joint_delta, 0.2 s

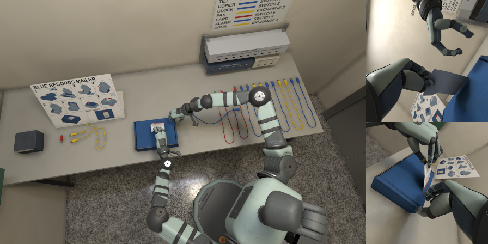R joints 118 41 46 91 27 -9 -68, 597 -199 983, 2 2 -100, 83 56 3, 28, tips 13 19 105, 18 59 105, 3 60 105, -11 60 102. L joints 91 9 45 79 -42 34 -97, 642 -94 1008, 75 -39 -54, -31 51 -80, 0, tips 13 -33 104, 18 -42 105, 3 -43 105, -10 -42 101. Torso joints 764. Base. Camera 323 131 2084, 20 -29 -94, -82 -57 0

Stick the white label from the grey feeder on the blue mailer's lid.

R498497501496499499501499t500500500i500501500m500500500r500500500 L490505487503473496490500t499494498i499504499m500502499r500500500 B500500500
